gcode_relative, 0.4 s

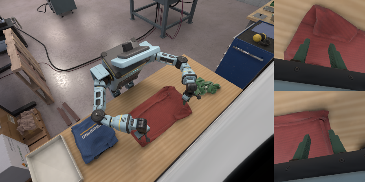R 589 -250 131, 4 1 -100, 1 -100 -1, 43. L 600 256 128, 6 1 -100, 2 -100 -1, 44. Base. Camera 868 -492 1207, -48 36 -80, 63 78 -3

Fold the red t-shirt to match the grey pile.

T1 G91 G1 X35.1 Y-1.6 Z-59.2 A-0.6 B5.9 C-0.1 S43.3
T2 G91 G1 X49.3 Y7.4 Z-56.2 A-0.2 B2.1 C-0.4 S44.4
